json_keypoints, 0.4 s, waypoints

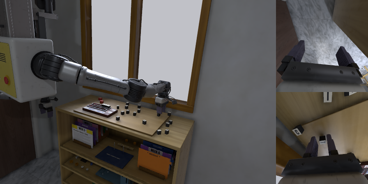R 633 -474 855, 0 0 -100, -100 3 0, 29. L 278 352 694, 0 0 -100, 0 -100 0, 94. Base. Camera -394 -975 1326, 79 54 -29, 58 -81 6
{"right": {"points": [633.3, -473.8, 974.6, 657.8, -474.4, 854.6, 608.9, -472.7, 854.6]}, "left": {"points": [277.7, 352.4, 813.9, 277.7, 295.5, 693.9, 277.6, 409.5, 693.9]}, "base": [0.0, 0.0, 0.000]}

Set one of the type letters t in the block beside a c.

{"right": {"points": [633.7, -473.1, 956.6, 643.5, -472.9, 836.6, 623.5, -472.5, 836.6]}, "left": {"points": [277.7, 352.5, 813.7, 277.7, 295.5, 693.7, 277.7, 409.5, 693.7]}}
